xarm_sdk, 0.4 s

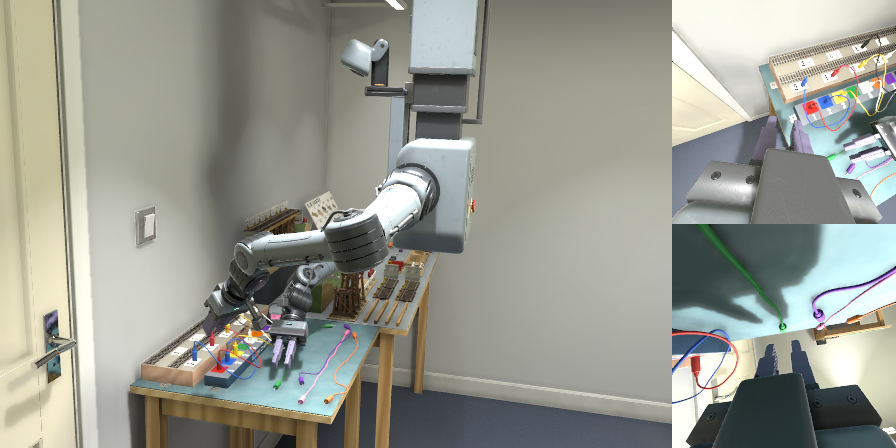R 355 170 50, -7 85 -53, -100 -8 1, 22. L 466 339 196, 56 -32 -76, -49 -87 0, 22. Base. Camera -160 1652 735, 24 -95 -20, -97 -25 3
right.set_servo_cartesian([355.1, 169.6, 50.0, 179.4, 58.1, -85.8])
right.set_gripper_position(202)
left.set_servo_cartesian([466.1, 339.1, 195.9, -179.9, -40.1, -29.5])
left.set_gripper_position(202)
base.move(0.0, 0.0, 0.0)

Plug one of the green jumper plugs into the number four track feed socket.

right.set_servo_cartesian([351.1, 202.7, 20.8, 179.5, 58.3, -88.7])
left.set_servo_cartesian([465.9, 339.5, 196.0, -179.9, -40.1, -29.5])
base.move(-0.1, 0.2, 0.0)
